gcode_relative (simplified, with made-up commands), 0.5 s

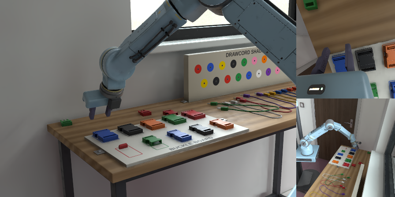R 732 -19 863, 49 -23 -84, -42 -91 1, 41. Base. Camera -1 738 1160, 58 -78 -24, -80 -60 -3

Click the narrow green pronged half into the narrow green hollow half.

G91 G1 X102.2 Y1.9 Z-9.4 A-0.8 B-2.9 C-2.5 S41.1
